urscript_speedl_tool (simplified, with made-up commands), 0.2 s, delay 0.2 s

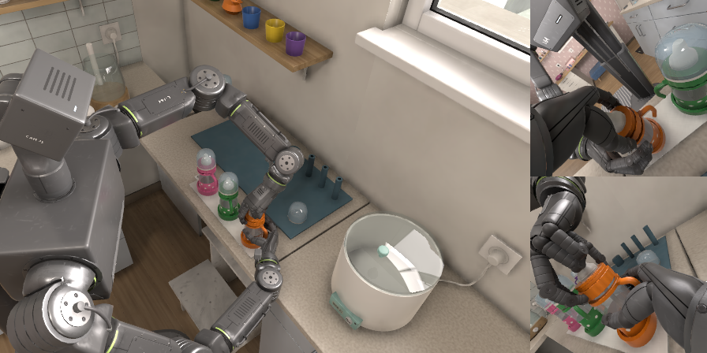R 17 956 720, -64 14 76, 77 0 64, 51, tips 13 8 104, 18 72 105, 4 72 105, -10 72 102, -23 69 92. L 14 907 724, 0 100 0, 83 0 56, 53, tips 13 -6 105, 20 -71 106, 6 -71 105, -9 -35 47, -18 -35 43. Base. Camera 1028, 4 72 69, 100 -5 0

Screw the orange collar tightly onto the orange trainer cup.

right: speedl(in_tool([0.000, 0.000, -0.002, 0.00, 0.00, 0.00]), a=5)
right: rq_move(140)
right: set_thumb([0.000, 0.000, 0.000])
right: set_index([0.000, 0.000, 0.000])
right: set_middle([0.000, 0.000, 0.000])
right: set_ring([0.000, 0.000, 0.000])
right: set_little([0.000, 0.000, 0.000])
left: speedl(in_tool([0.002, -0.001, 0.000, 0.01, -0.01, -0.89]), a=5)
left: rq_move(73)
left: set_thumb([0.001, 0.008, 0.000])
left: set_index([0.001, -0.006, 0.000])
left: set_middle([0.000, -0.006, 0.001])
left: set_ring([0.000, 0.000, 0.000])
left: set_little([0.000, 0.000, 0.000])
set_base([0.000, 0.000, 0.00])
